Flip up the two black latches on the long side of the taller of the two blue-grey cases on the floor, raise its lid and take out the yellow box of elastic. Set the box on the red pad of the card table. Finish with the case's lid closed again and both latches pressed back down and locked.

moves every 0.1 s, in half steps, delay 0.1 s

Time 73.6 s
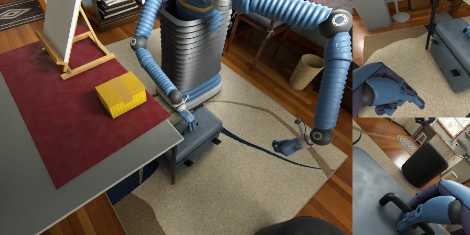C554 R531779431513598487565482426002t514529644i521548642m506543640r489547640e442712555 L642741383488578562566460563000t518462643i514451644m506464580r491468568e671613455

Rm500496498r501491495 L481506488507502495500i500502499e462494452
L481510491507502495500t499508498i500501500m500501500r500500501e461498451
L480512493508502497500m500501501r500500502e459502453
L479516497508502497500t499509498i500501500e462506458
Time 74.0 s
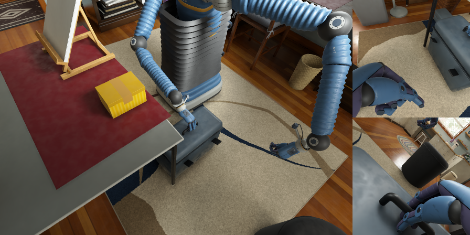C554 R531779431513598487565482426002t514529644i521548642m506543640r489547640e442712555 L638743380492574567566454559000t518460643i514449644m506465580r491468568e664611446

L480516498507502495500m500501501e464508459
L483518501507502495500r500501501e467510465
L482520502507500498500e469516466
L483518504506500500500e470512470
